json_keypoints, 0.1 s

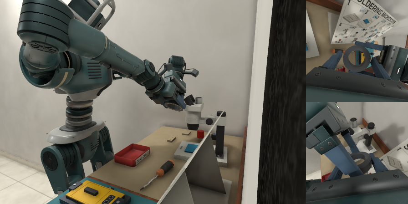R 445 0 272, 34 68 -65, 92 -38 9, 73. L 445 3 280, 11 -64 -76, -35 -74 57, 87. Base. Camera 598 -698 418, -32 93 -18, 95 32 -2
{"right": {"points": [404.1, -81.1, 349.9, 402.2, 17.6, 267.3, 487.6, -17.3, 275.7]}, "left": {"points": [432.4, 79.9, 371.0, 426.5, -36.4, 310.3, 463.7, 42.6, 249.0]}, "base": [0.0, 0.0, 0.000]}

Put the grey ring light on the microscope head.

{"right": {"points": [404.7, -81.6, 349.9, 406.9, 15.4, 268.0, 483.7, -15.8, 275.4]}, "left": {"points": [432.5, 79.5, 371.0, 426.3, -36.7, 310.1, 463.7, 42.4, 249.0]}}
